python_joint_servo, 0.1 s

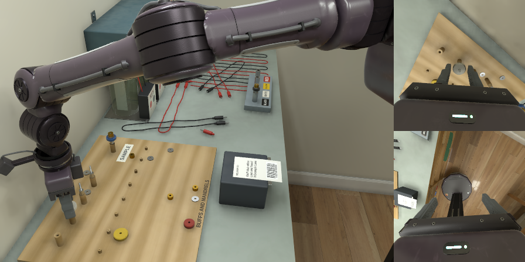R joints 157 23 -123 137 -43 40 -157, 300 -67 323, 0 0 -100, 0 -100 0, 110. L joints 93 99 -123 60 -63 14 148, 206 731 66, 0 0 -100, 100 8 0, 41. Torso joints 831. Base. Camera -377 631 635, 78 -25 -58, -30 -95 1
right.servo_j([2.737, 0.395, -2.153, 2.390, -0.746, 0.691, -2.741])
right.gripper.move(0.110)
left.servo_j([1.624, 1.736, -2.147, 1.045, -1.103, 0.249, 2.590])
left.gripper.move(0.041)
torso.move(0.831)
base.move(0.000, 0.000, 0.000)

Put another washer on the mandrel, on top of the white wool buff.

left.servo_j([1.625, 1.740, -2.135, 1.048, -1.114, 0.241, 2.585])
